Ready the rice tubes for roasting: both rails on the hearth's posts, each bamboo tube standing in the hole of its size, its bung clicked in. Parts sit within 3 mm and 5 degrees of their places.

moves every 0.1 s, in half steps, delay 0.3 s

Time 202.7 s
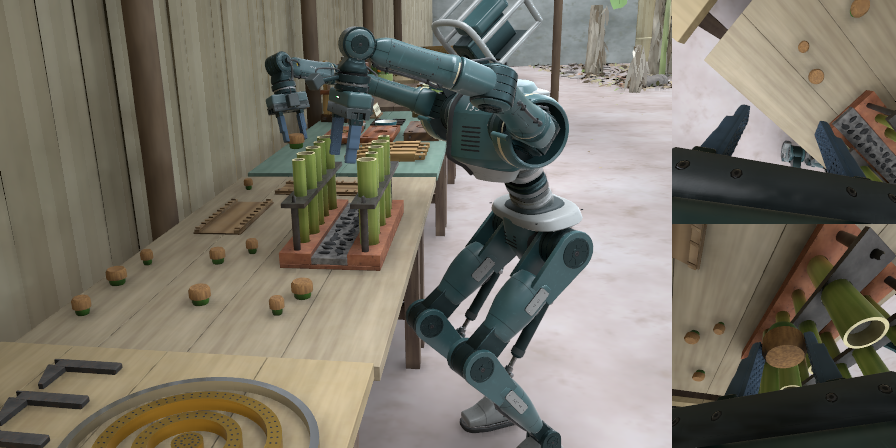C517 R470584736517594471584501554046e512552802 L500570584483598495466499594077e579541604

R561494524
R540504514
R517504506
hold
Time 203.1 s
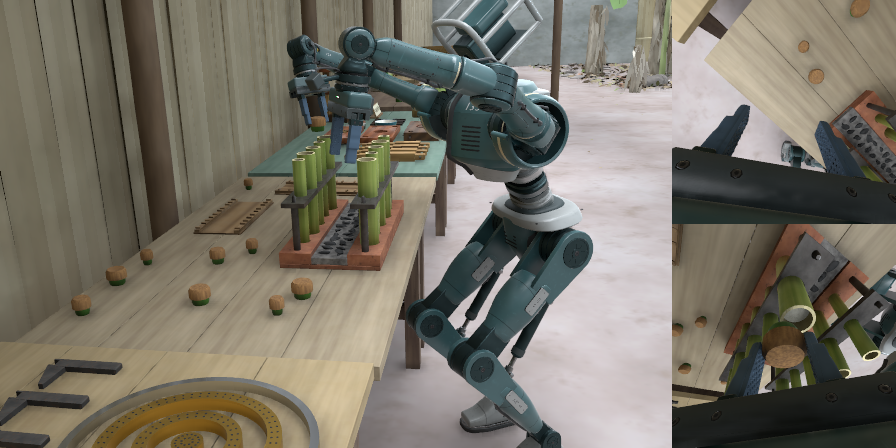C517 R486576743517594471583501555046e519550813 L500570584483598495466499594077e579541604

hold
hold
hold
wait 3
R499516502
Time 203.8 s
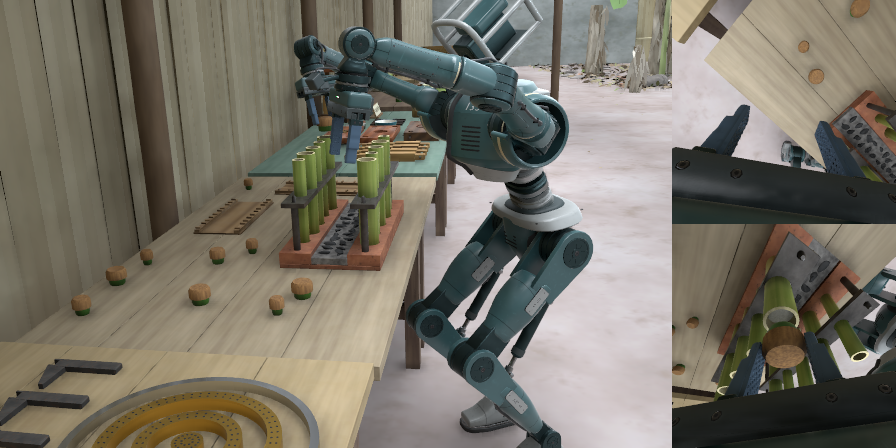C517 R489576745518594472583501555046e521551817 L500570584483598495466499594077e579541604

R498532504
R496538503
R500536500
R501534498499500497500e502506505
R500536500
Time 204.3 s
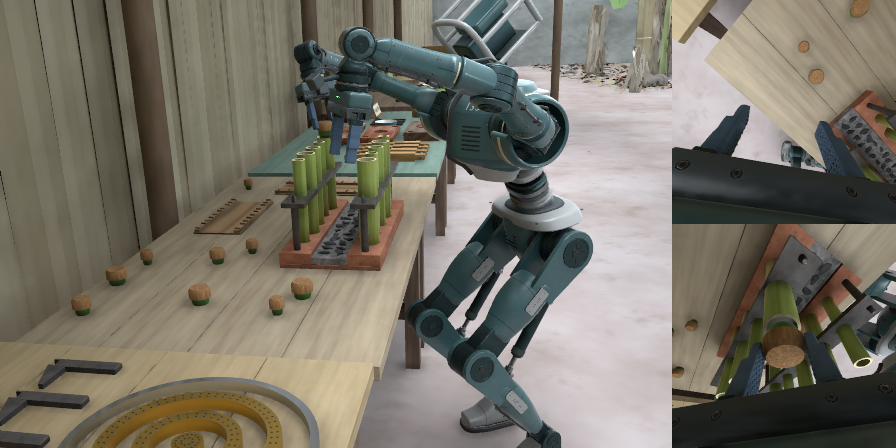C517 R489580745518594472583501555046e521552818 L500570584483598495466499594077e579541604

R499540502503500495500
R499548502
R500542500504500495500
hold
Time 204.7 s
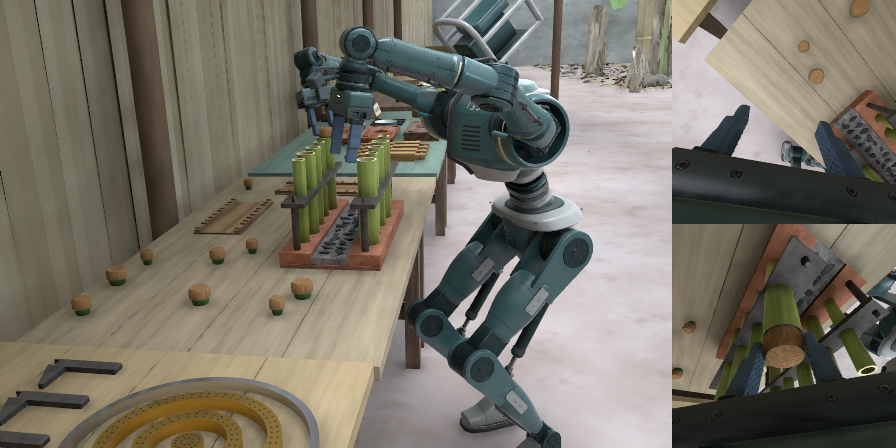C517 R489584745518594470583501555046e522554819 L501570584483598495466499594077e579540604

R499528502505500498500
R499518502504500500500
R499516502
hold
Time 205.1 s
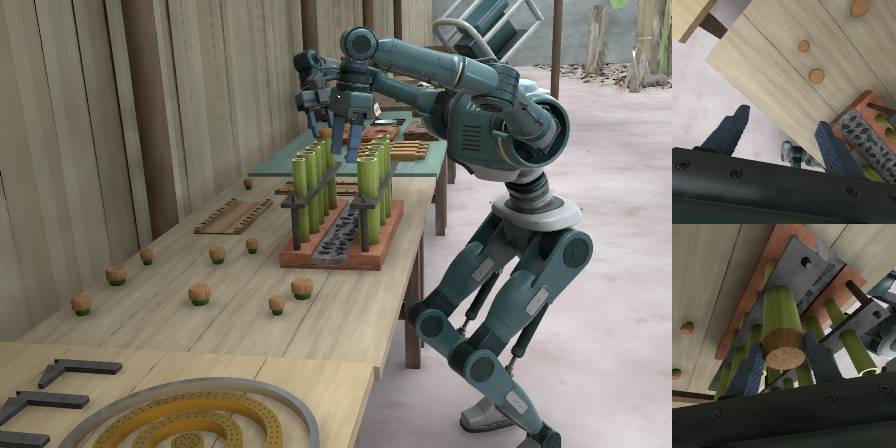C517 R489585745519593469583501555046e522555819 L501570584483598495466499594077e579541604

hold
hold
R500508500503500499520
R500502500500500500500
hold
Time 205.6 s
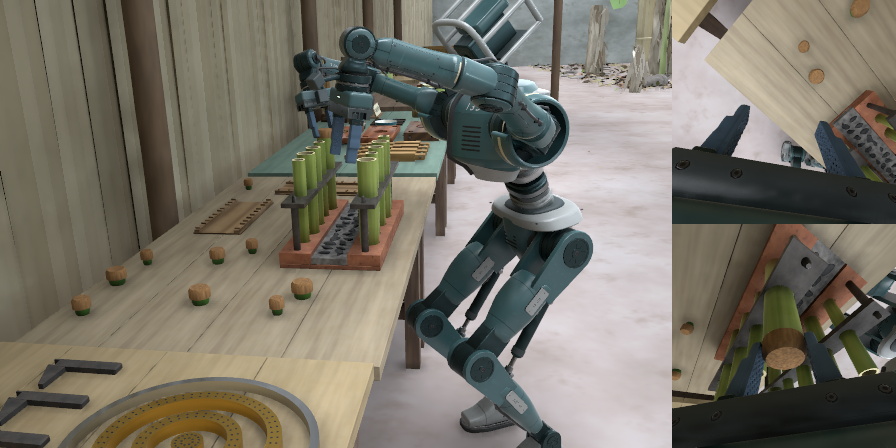C517 R489585745519593470583501555046e522555819 L501570584483598495466499594077e579541604

hold
R500498500
hold
hold
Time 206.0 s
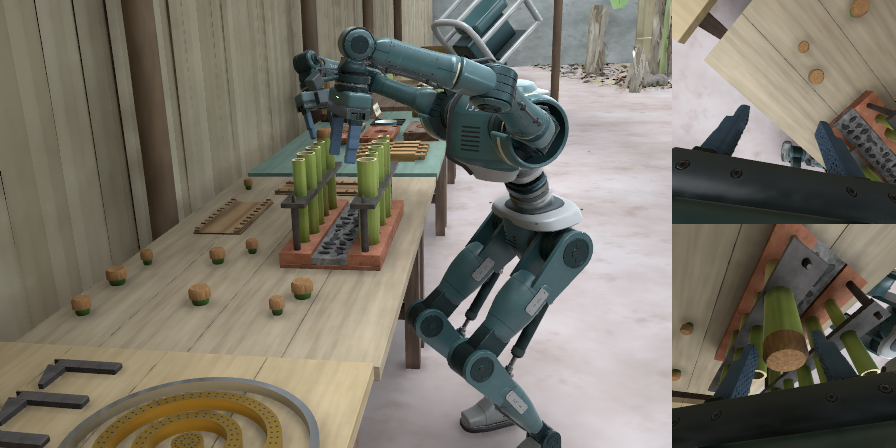C517 R489586745520593469583501555066e522555820 L500570584483598495466499594077e579541604

hold
R492486512500500500492
R484472525
R471462544504500502500
R460462561507500503500
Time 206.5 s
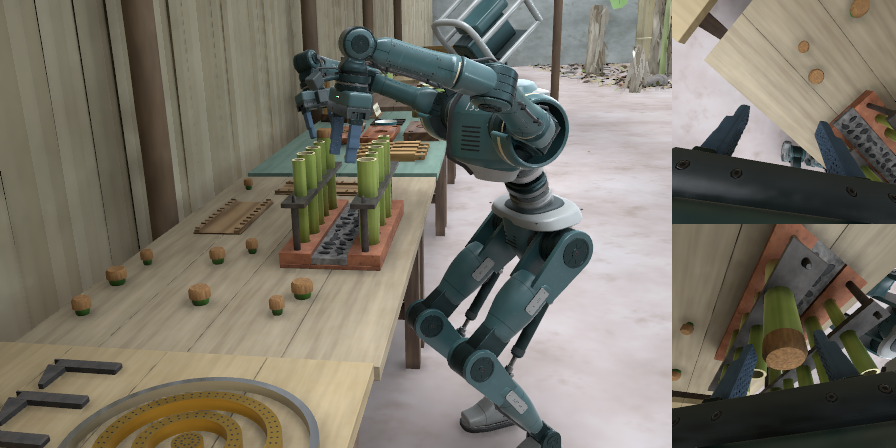C517 R489585745519593470583501555066e522555819 L500570584483598495466499594077e579540604

R452476579514500509500
R446496592516500512500e510490507
R441514598520498514500
R441524598522496515500
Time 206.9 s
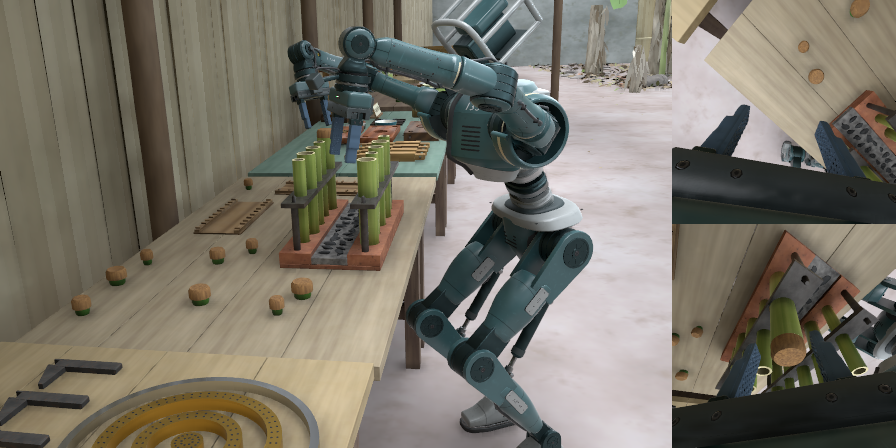C517 R483579753518594472583500555058e522553819 L500570584483598495466499594077e579541604

R442534596524492516500
R441540594525486516500
R440544591525484518500
R439546588524482520500
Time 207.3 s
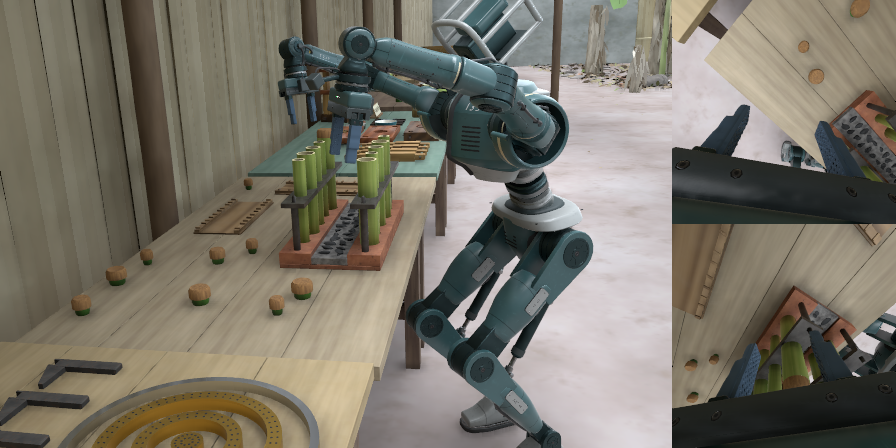C517 R471580773510598484583501556058e524553821 L500570584483598495466499594077e579541604

R439548588524482520500
R439550586523480522500
R440552585522480524500e510514516
R439554584522480524500
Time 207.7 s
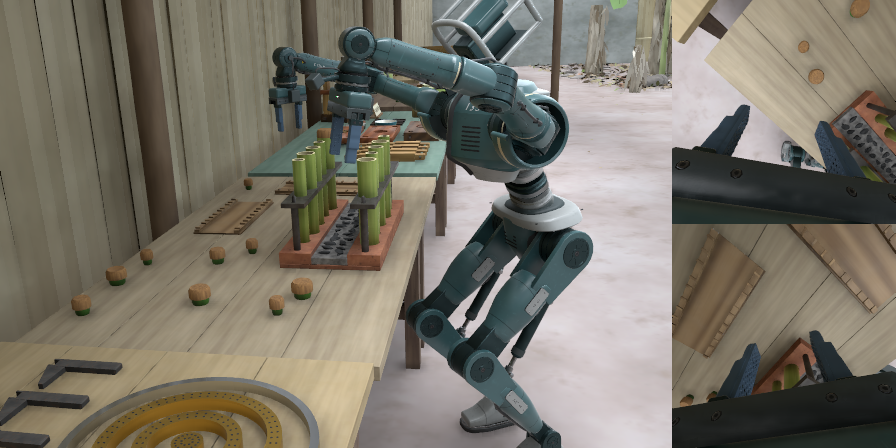C517 R459588792498600501576501565058e524556823 L500570584483598495466499594077e579541604

R438554581521478525500
R438558579519478525500
R439558578519480525500
R438560575519480526500
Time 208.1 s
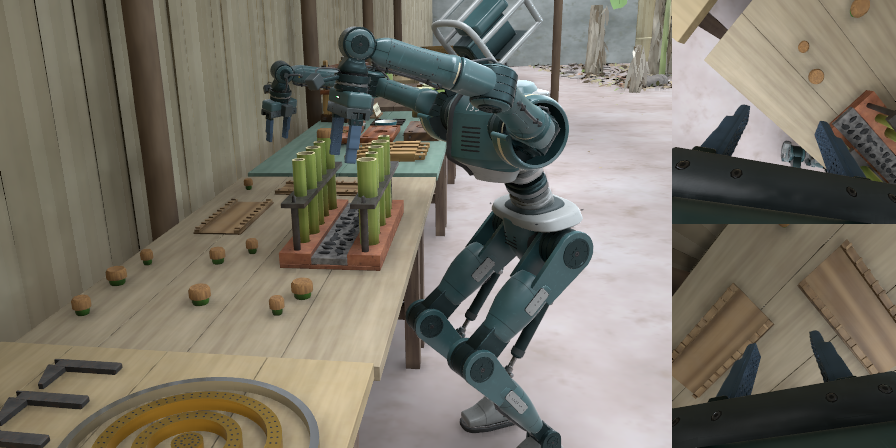C517 R448597807484598514568501574058e526559825 L500570584483598495466499594077e578541605

R439562573516478527500
R442562572514480526500
R443564570512482526500
R444566568511482523500
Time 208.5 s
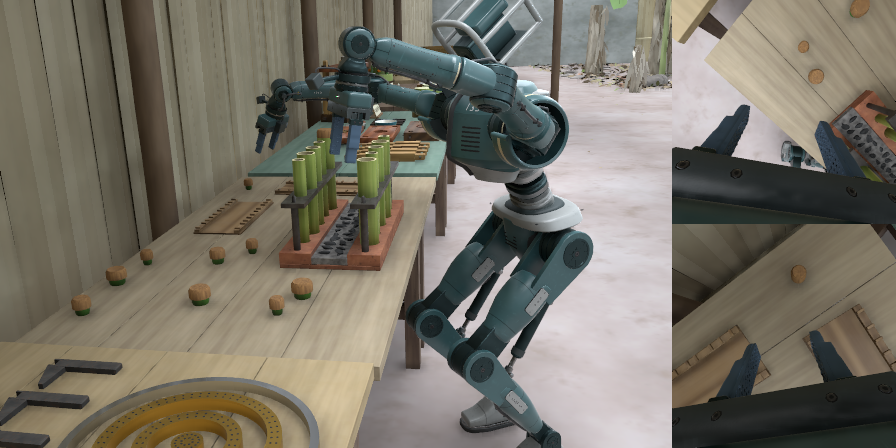C517 R435609823465591524556500583058e527565828 L500570584483598495466499594077e578541605

R450564565509482522500
R455560558508486521500
R465548546506492516500
R476536533504496511500
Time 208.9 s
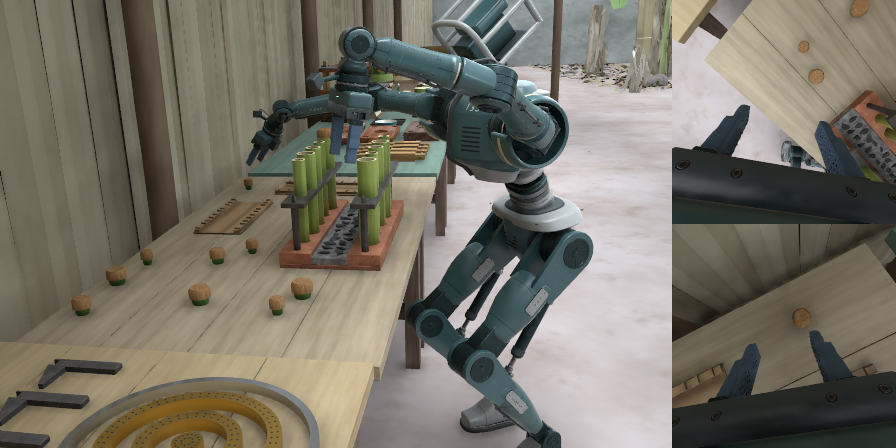C517 R421623840445579526543500590058e526571828 L500570584483598495466499594077e578541605

R488520516501498507500
hold
R498500499
hold
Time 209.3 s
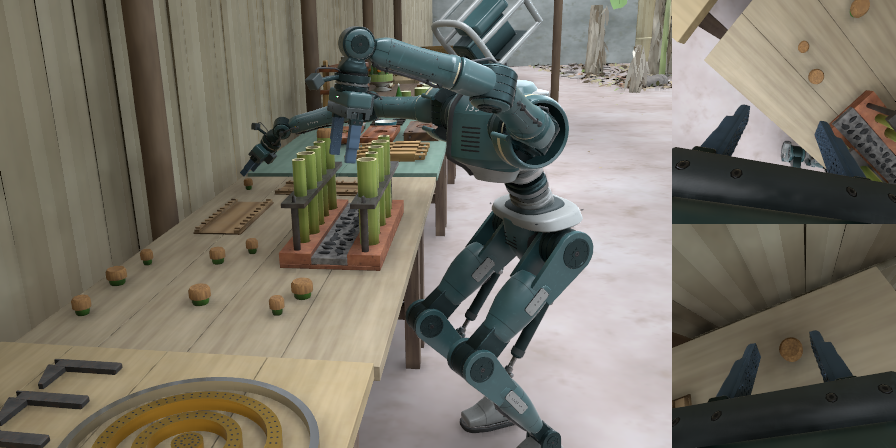C517 R414634851435572525537500593058e522578824 L500570584483598495466499594077e578541605

hold
R498518499
R498534499
R500542500
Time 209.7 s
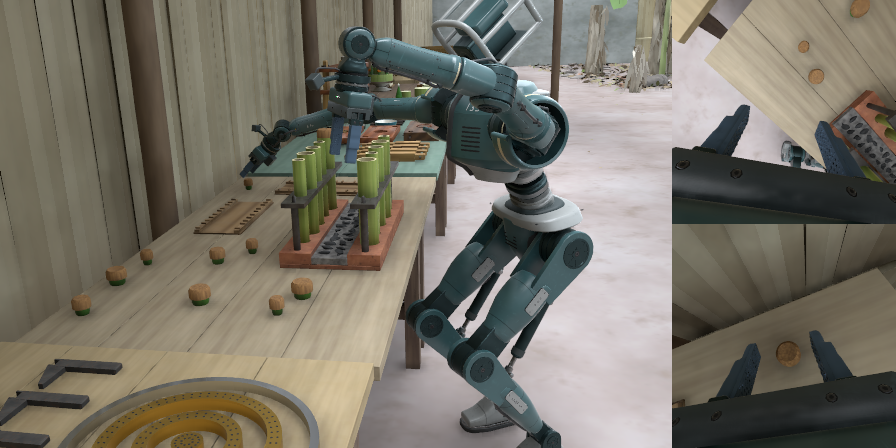C517 R413634851434571525536501593058e522579823 L500570584483598495466499594077e578541605

R500536500502500501500
R500522500
hold
hold
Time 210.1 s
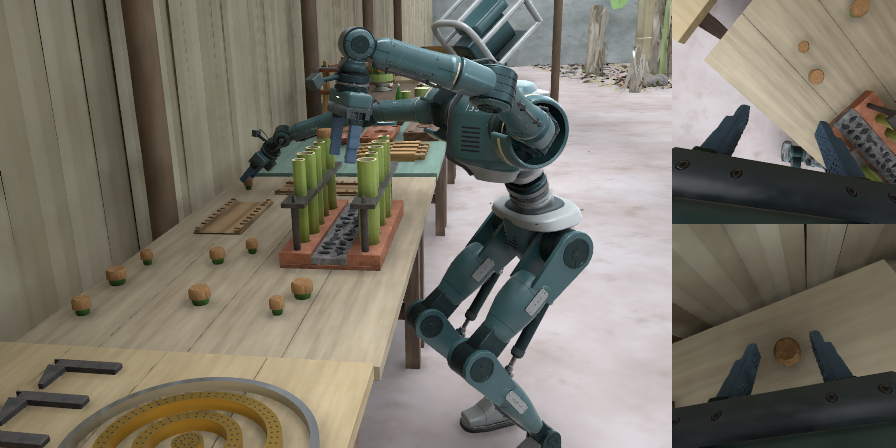C517 R413640851434571525536501593058e521582822 L500570584483598495466499594077e578541605

hold
hold
R500500500500500500460
R500500500500500500460
R500500500500500500460
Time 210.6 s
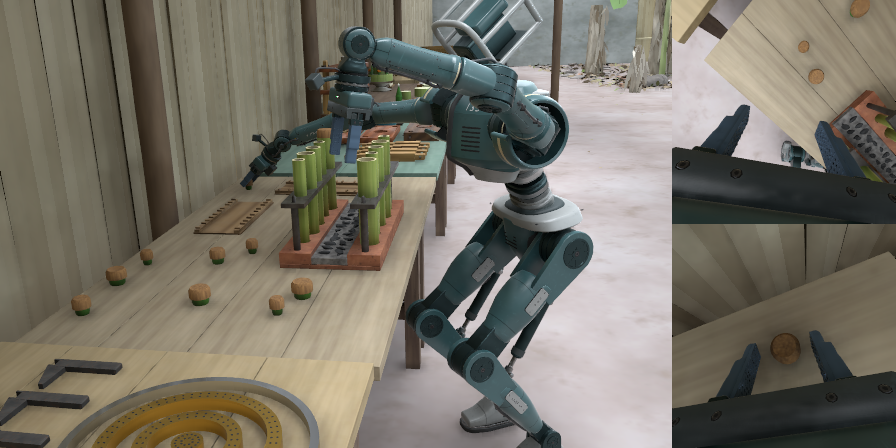C517 R413643851434570526536501593058e520583821 L500570584483598495466499594077e578541605

R500500500500500500460
R500500500500500500463
hold
R500496500
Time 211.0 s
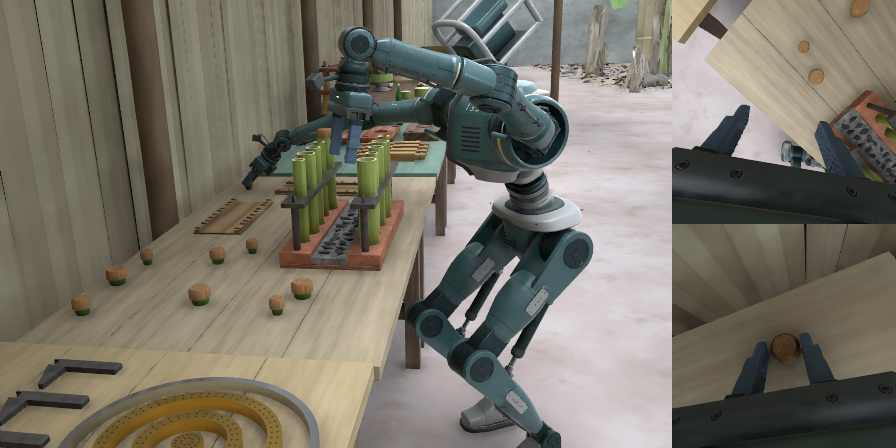C517 R413643851434570526537501593033e520583821 L500570584483598495466499594077e578541605

R500480500
R502460496500498500500
R507438477500494500500e524454529
R513424453500488500500e535450539
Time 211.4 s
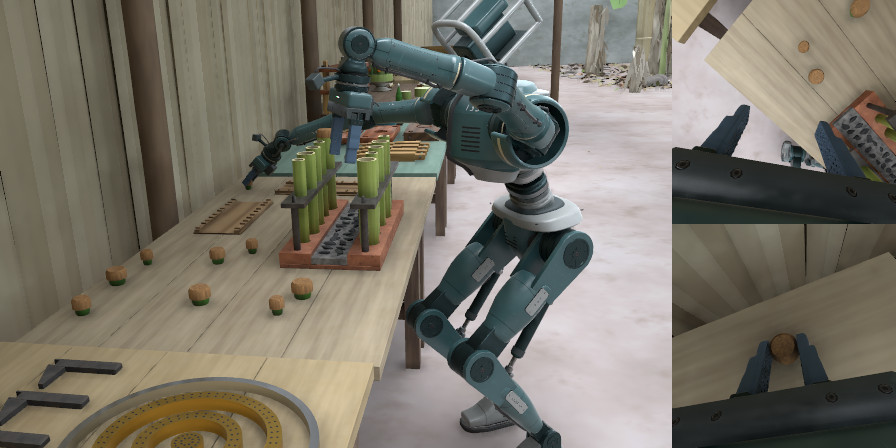C517 R413642851434570526536500593030e520583821 L500570584483598495466499594077e578541605

R521420432498482499500
R526426422498480499500
R530430412500478500500
R533434407500476500500
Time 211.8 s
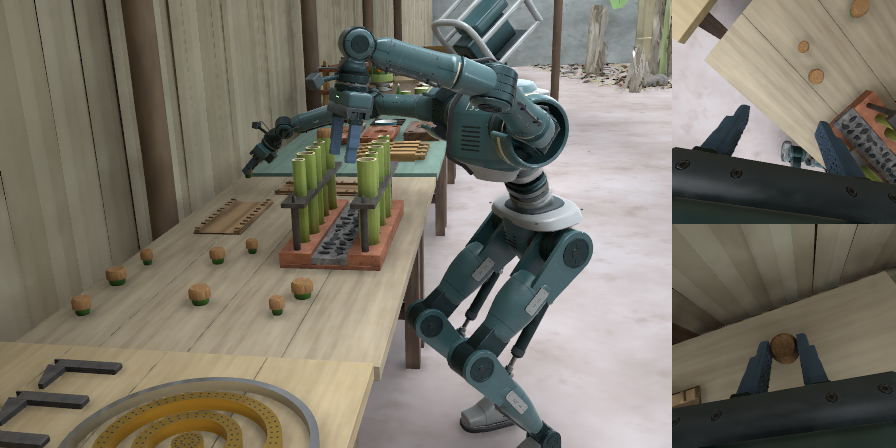C517 R415629845432570522531500595030e525575826 L500570584483598495466499594077e579541604

R535436406500474500500
R538440405498472499500
R541442404498470499500
R541444404500470500500
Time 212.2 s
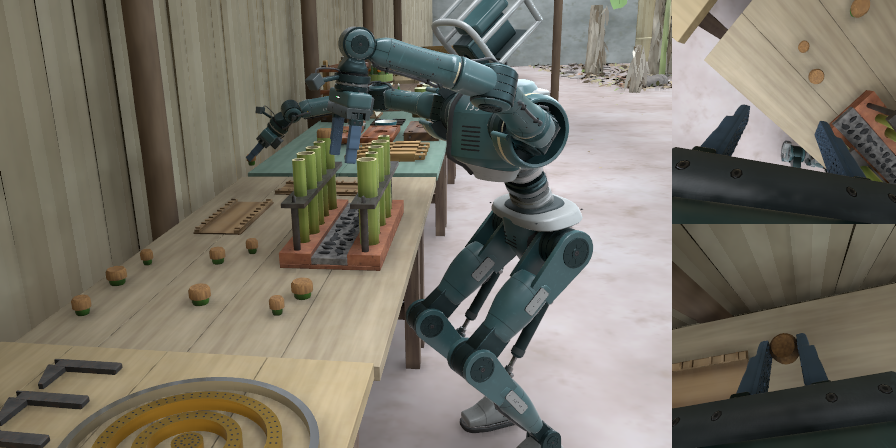C517 R422614827429570511515500599030e534571834 L500570584483598495466499594077e579541604

R541446402500470500500
R544450401500470500500
R547450400498470499500
R550452402499470497500
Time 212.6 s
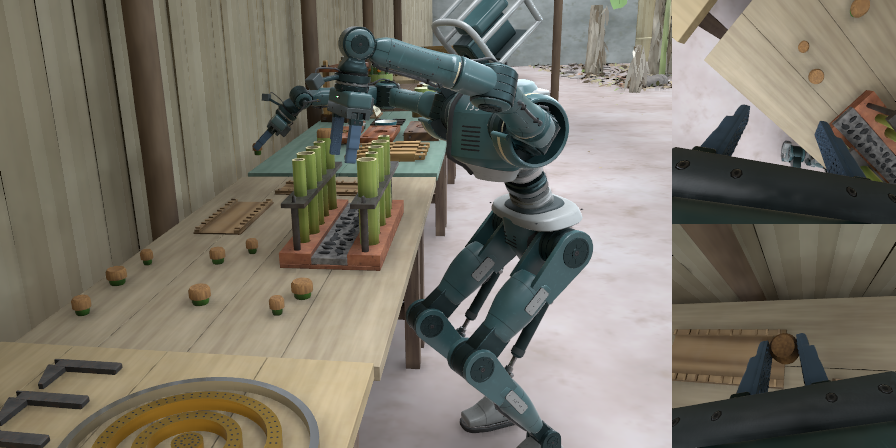C517 R431602808428570496495500600030e539571838 L500570584483598495466499594077e579541604

R550452402501470498500
R552454403500470500500e497484496
R554458404500470500500e495482496
R557458403498472499500e489480490
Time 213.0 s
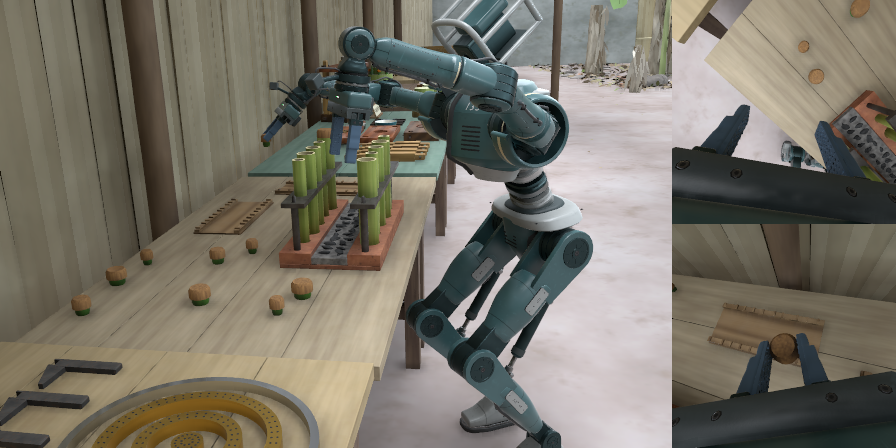C517 R441592787431570481474500597030e540570838 L500570584483598495466499594077e579540604

R558462404498472499500
R561464403500472500500
R563468404500472500500
R565470404500474500500
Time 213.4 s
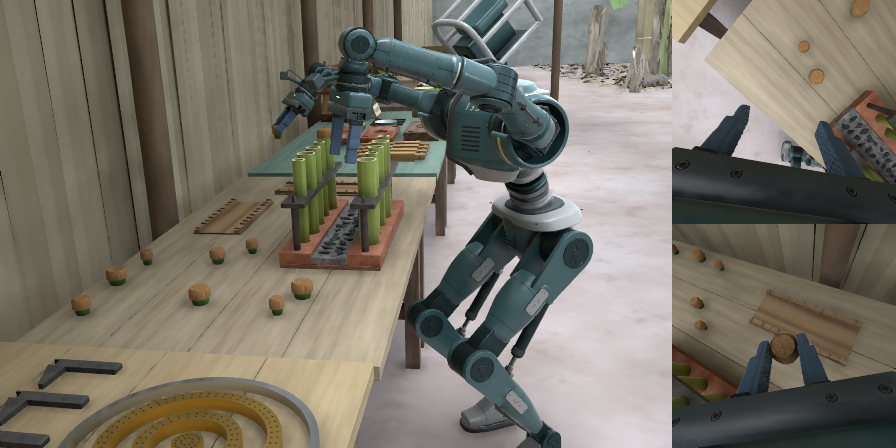C517 R451584770435570469457500590030e539566837 L500570584483598495466499594077e579541604

R568476406500474500500
R570480407500476500500e478470476
R568488412498478499500e479470475
R564494420498480499500
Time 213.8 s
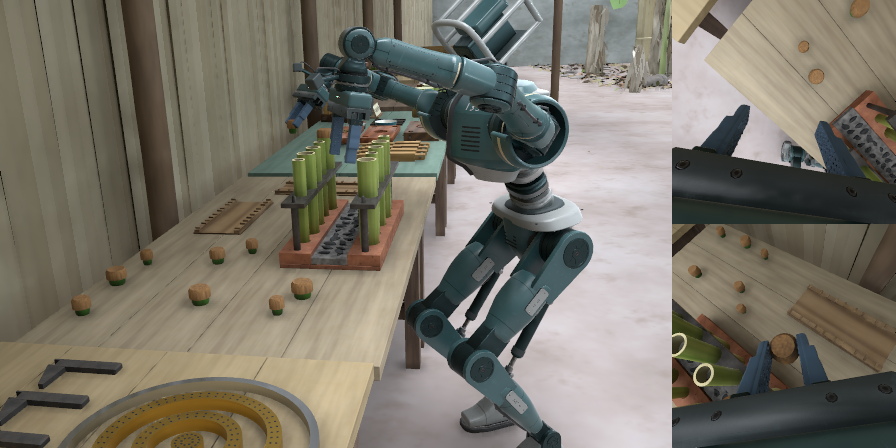C517 R465577750442570458440499580030e535562834 L500570584483598495466499594077e579541604

R554502437500484500500
R541504455500488500500
R522504477
hold
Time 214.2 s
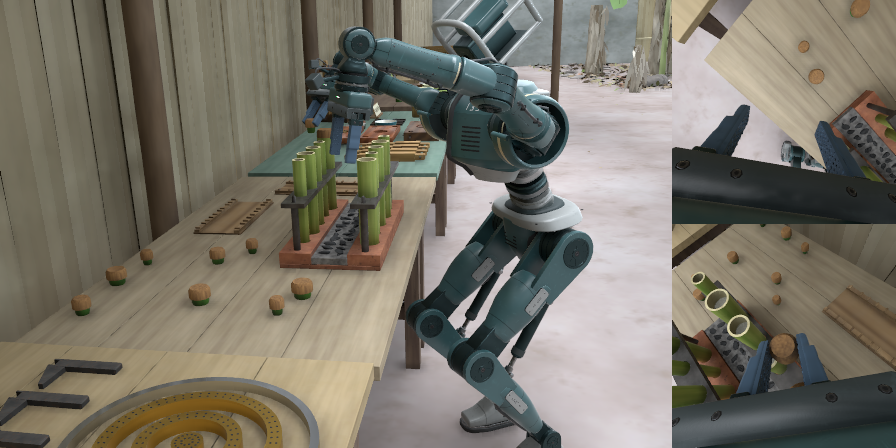C517 R480574730451570448427499569030e530557828 L500570584483598495466499594077e579541604

hold
hold
R499516497501500498500
R497530496502500496500
R497538496
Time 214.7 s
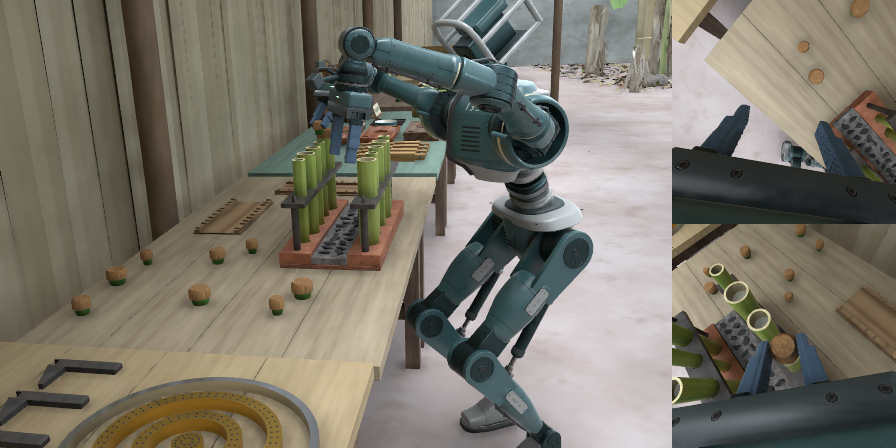C517 R485575726453570446425499566030e528555826 L500570584483598495466499594077e579541604

R498536499
R502534501501500498500
R503532504
R501528503501500498500
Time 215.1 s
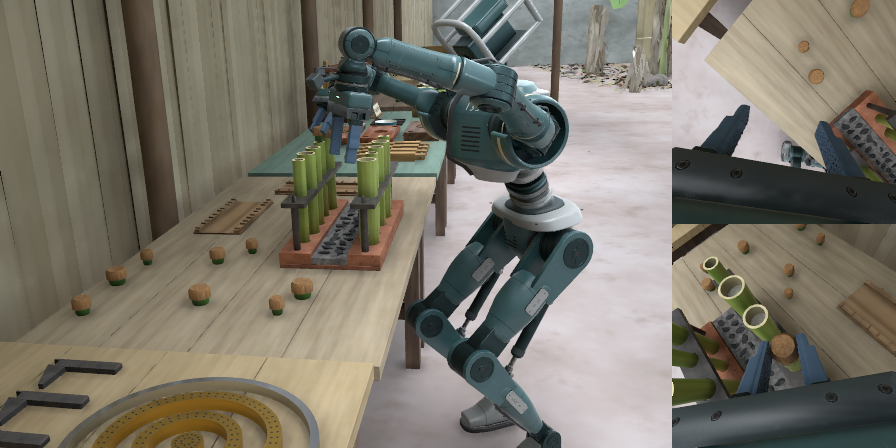C517 R484580725454571447425500566030e527557826 L500570584483598495466499594077e579541604

R501536503503500495500
R500538500
R500534500
R500522500
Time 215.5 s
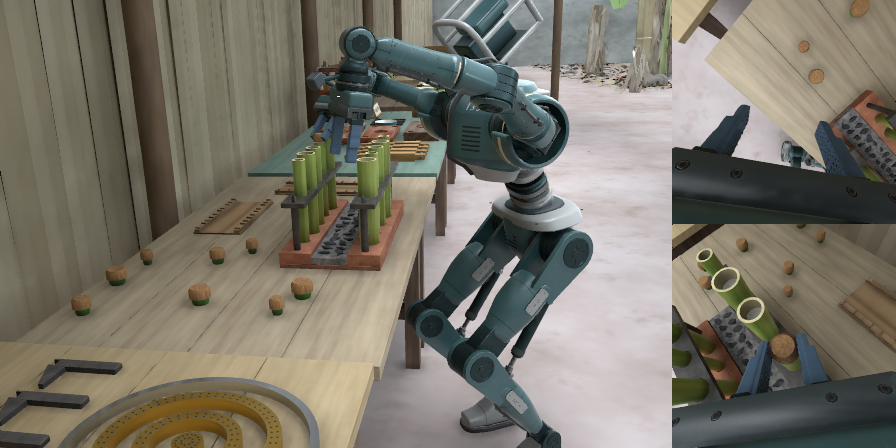C517 R484584726453570446425500566030e528559827 L501570584483598495466499594077e579541604

R500512500503500493500e498490495
R500510500503500495500
hold
hold
